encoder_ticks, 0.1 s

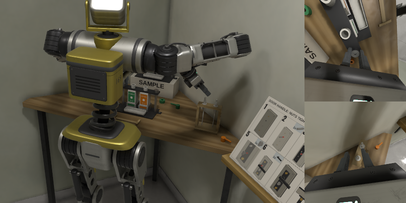R joints 103 54 -128 129 50 -98 -38, 389 -335 200, 33 -61 -72, -88 -47 0, 36. L joints 60 28 -69 91 64 -96 109, 459 111 131, 0 0 -100, -78 62 0, 22. Torso joints 475. Base. Camera -1036 -500 848, 85 26 -45, 31 -95 5
3221,2657,596,3515,2620,929,1614,36,2733,2362,1259,3086,2776,956,3287,22,475,0,0,2048

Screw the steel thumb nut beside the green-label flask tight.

3222,2658,596,3516,2620,929,1614,36,2756,2368,1229,3088,2796,973,3000,0,475,0,0,2048
